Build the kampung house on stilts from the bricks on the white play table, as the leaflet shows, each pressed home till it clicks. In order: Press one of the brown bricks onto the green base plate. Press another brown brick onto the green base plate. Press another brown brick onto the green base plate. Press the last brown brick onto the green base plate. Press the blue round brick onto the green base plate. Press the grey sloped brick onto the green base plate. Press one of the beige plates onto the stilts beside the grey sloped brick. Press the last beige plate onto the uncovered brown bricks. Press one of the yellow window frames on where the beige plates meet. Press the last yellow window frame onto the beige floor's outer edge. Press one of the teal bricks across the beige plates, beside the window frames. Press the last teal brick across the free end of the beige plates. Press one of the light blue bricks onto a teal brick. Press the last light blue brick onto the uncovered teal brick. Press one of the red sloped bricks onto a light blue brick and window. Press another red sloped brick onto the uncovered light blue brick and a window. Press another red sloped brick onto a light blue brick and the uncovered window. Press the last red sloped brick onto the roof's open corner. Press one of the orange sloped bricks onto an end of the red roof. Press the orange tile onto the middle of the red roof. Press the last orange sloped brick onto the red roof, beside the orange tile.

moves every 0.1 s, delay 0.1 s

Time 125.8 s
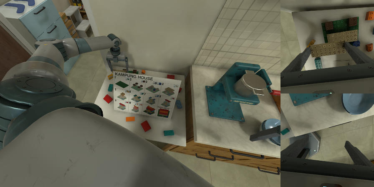C559 R630625257500600500583500444128e658526182 L461678410500600498600500491121e406585352 E534558

L539520533
L524522520
L511519510
L502512503
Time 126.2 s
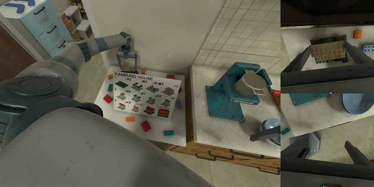C559 R630625256500600500583500444128e657526182 L476684423500600499600500492121e427591358 E534558

hold
hold
hold
hold
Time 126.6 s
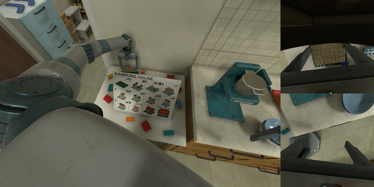C559 R630624256500600500583500444128e657526182 L477687424499600500600501492121e430592358 E534558

L500504499
L500507499500500499500
L500508499
L499505499
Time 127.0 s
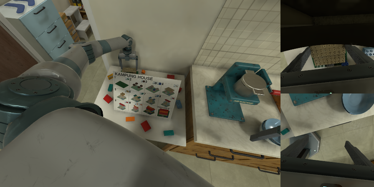C559 R630625256500600500583500444128e657526182 L477688424500600500600500492121e431593358 E534558

L499503498
L500502498
L501501498
L502501498
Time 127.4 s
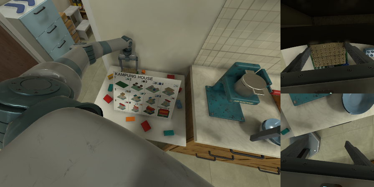C559 R630625256500600500583500444128e657526182 L477690424500600500600500492121e431594358 E534558

L501501497
L499501497
L497501498
L495501499
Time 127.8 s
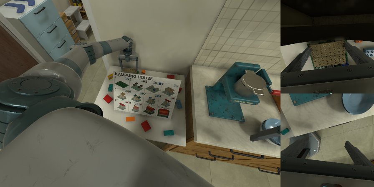C559 R630625257500600500583500444128e657526182 L477690424500600500600500492121e431594358 E534558

L497503500
L499506500
L501510499
L501513499
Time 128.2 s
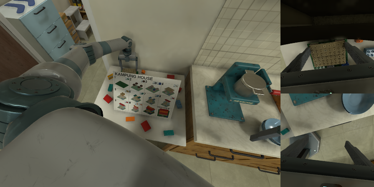C559 R630625257500600500583500444128e657526182 L477690424500600500600500492121e432594358 E534558

hold
L500510499
L500504499
L500500499
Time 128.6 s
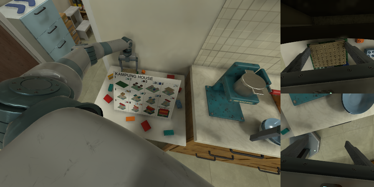C558 R630625257500600500583500444128e657526183 L477691425500600500600500492121e432595359 E534558

L500499499
hold
hold
hold
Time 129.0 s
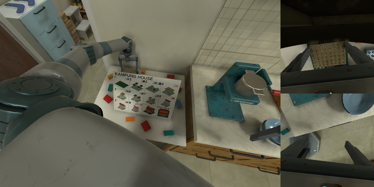C559 R630625257500600500583500444128e657526182 L477691424500600500600500492121e431595357 E534558

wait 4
L499499499
hold
hold
L499499499500500500510
hold
hold
hold
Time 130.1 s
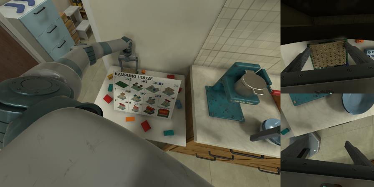C559 R630625256500600500583500444128e657526182 L477691424500600500600500492121e431595357 E534558

hold
hold
L499494499500499500500
L498487498500498500500
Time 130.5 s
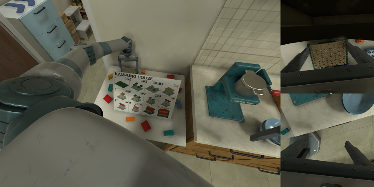C559 R630625256500600500583500444128e657526182 L477691424500600500600500492128e431595357 E534558

L489479495500493500500
L475474489500487500500
L457476482500479500484
L443481477500472499500e441482485
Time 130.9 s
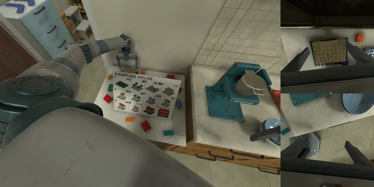C559 R630625256500600500583500444128e657526182 L473685422500600500600500499128e425592357 E534558

L435488474499467499483
L433493473499465499500
L439500474499468500484
L449508478500474500500
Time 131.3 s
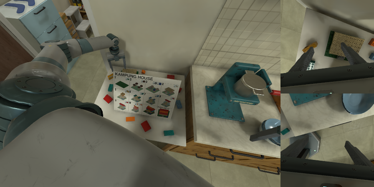C559 R630625256500600500583500444128e658526182 L453681415500600500594500535095e404586350 E534558

L464514484500482500500
L480517491500490500500
L492513496499495500500
hold
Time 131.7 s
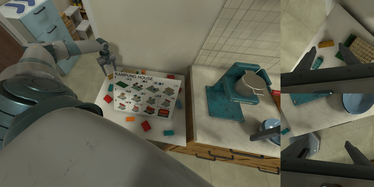C559 R630625257500600500583500444128e658526182 L438686409500600500581500559079e394584344 E534558

hold
hold
L500499499
hold
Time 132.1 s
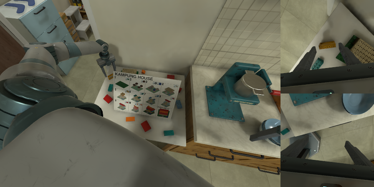C559 R630625257500600500583500444128e658526182 L438687408500600499580500559079e394584344 E534558

L500503499
L500509499
L500515499
L500517499
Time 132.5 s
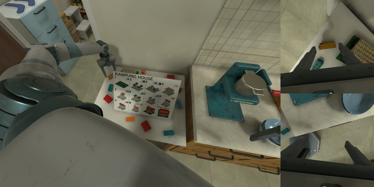C559 R630625257500600500583500444128e658526182 L438690408500600499580500559079e395586345 E534558

L499515499
L499511499
L500506499
hold
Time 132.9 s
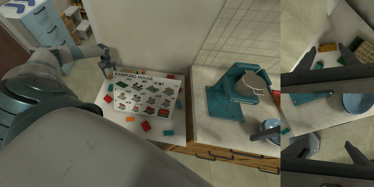C559 R630625257500600500583500444128e658526182 L438694408500600499580500559079e397588344 E534558

hold
hold
L500499499501500500460
L500499499501500500460
L500499499500500500460
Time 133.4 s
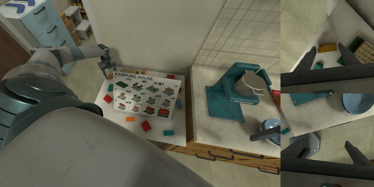C559 R630625257500600500583500444128e658526182 L438695408500600500580500559064e397589344 E534558

L499499499500499500490
L500499499500499500490
L500499499500500500490
hold
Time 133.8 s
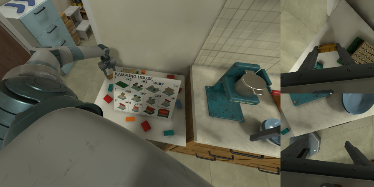C559 R630625257500600500583500444128e658526182 L438695408500600500580500560063e396589344 E534558

hold
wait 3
L500491499500501500500
L503482500500503500500
L516472502500510500500
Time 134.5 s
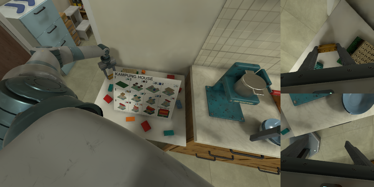C559 R630625257500600500583500444128e658526182 L438694408500600500581500559063e396588344 E534558

L533467504500517500500
L550469506500527500500e523497517
L561474508500533500500e534501521
L566480508500536500500
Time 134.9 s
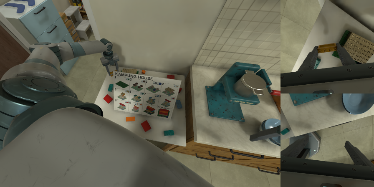C559 R630625257500600500583500444128e658526182 L447684410500600500590500544063e399586347 E534558

L566486508500534500500
L556497507500528500500
L544506505500521500500
L526513502501513500500
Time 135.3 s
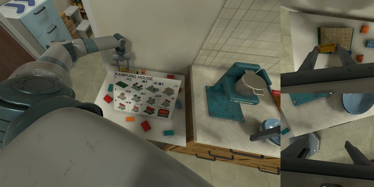C559 R630625257500600500583500444128e657526182 L469679413500600499600500504063e413588354 E534558

L512514501
L502510500501502500500
hold
hold
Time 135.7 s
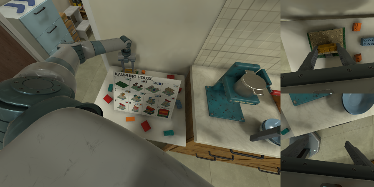C559 R630625256500600500583500444128e657526182 L476684414500600500600500493063e419591355 E534558

hold
L500500499
L500502498500501500500
L500503498
L500504499
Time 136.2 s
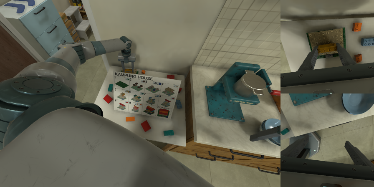C559 R630625256500600500583500444128e657526182 L476685414500600500600500493063e419592355 E534558

L498502500
L497500500
L498499501
L501499501
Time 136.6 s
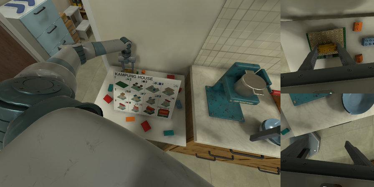C559 R630625257500600500583500444128e657526182 L476686414500600500600500492063e420592355 E534558

L503499500
L504499498
L501499496
L498500495
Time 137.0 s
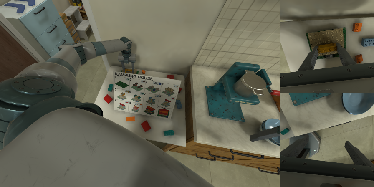C559 R630625257500600500583500444128e657526182 L476686414500600500600500492063e421592355 E534558

L497502497
L497504500
L499507501
L499509501
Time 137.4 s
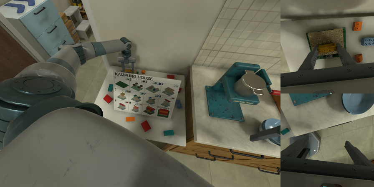C559 R630625257500600500583500444128e657526182 L476686414500600500600500492063e420592355 E534558

L499509501500500500500
L499506500
L499503500
L499500500
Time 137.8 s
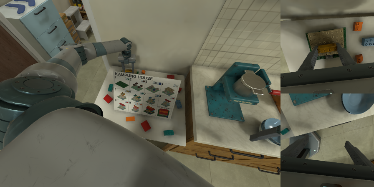C558 R630625257500600500583500444128e657526183 L476687414500600500600500492063e421593356 E534558

L499499500
hold
hold
hold
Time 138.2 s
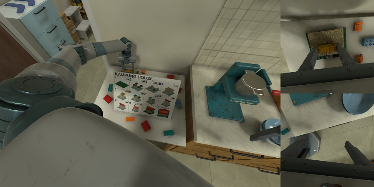C559 R630625257500600500583500444128e657526182 L476687414500600499600500492063e420593355 E534558

L499499499500500500510
L499499499500500500508
hold
hold
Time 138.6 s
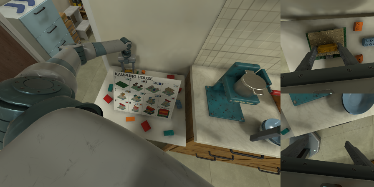C559 R630625256500600500583500444128e657526182 L476687414500600499600500492071e420593355 E534558

L500494499
L500487499
L497477497
L493469493
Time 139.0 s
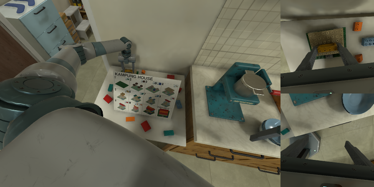C559 R630625256500600500583500444128e657526182 L476685414500600500600500492071e420592355 E534558

L484470482499500500500e474482497
L472480469498500500500e462482490
L460495456496500500503e454483484
L453506449495500500500
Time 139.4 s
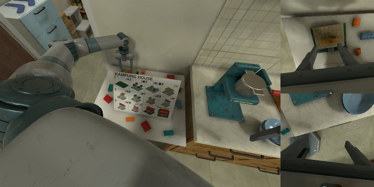C559 R630625256500600500583500444128e657526182 L470676407499600499600500492071e406585352 E534558

L450511446495500500500
L450513445495500500500
L451513444494500500503
L452513443493500500500
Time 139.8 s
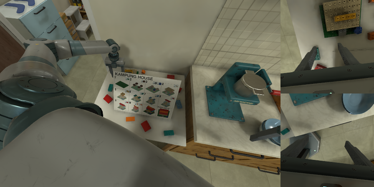C559 R630625257500600500583500444128e658526182 L455679391499600494600500492074e393580345 E534558

L456511441493500500503
L462508437494500501500
L471504433494500501500
L481499428494500501500
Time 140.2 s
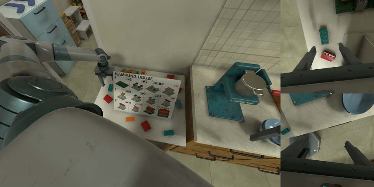C559 R630625257500600500583500444128e658526182 L440683371499599487600500492080e380573337 E534558

L491495426493500500500
L498492425493500500500
L502491425494500500500
L503491425494500501500
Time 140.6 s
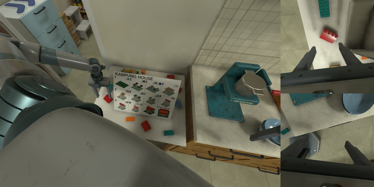C559 R630625257500600500583500444128e658526182 L435683346498598480600500492080e374565332 E534558

L503492425495500500500
L503493426495500500500
L502499433496500500500
L502507444496500500500
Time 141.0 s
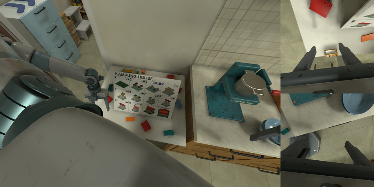C559 R630625257500600500583500444128e658526183 L436680320498597475600500492080e371562330 E534558

L502514461497500500500
L501516477
L500513491
L499508497
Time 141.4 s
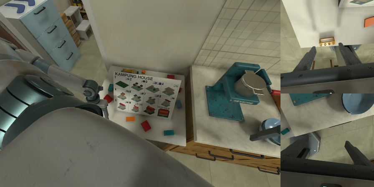C559 R631625257500600500583500444128e658526183 L437684304498596471600500492080e371568329 E534558

hold
L500500499
hold
hold
L500506500
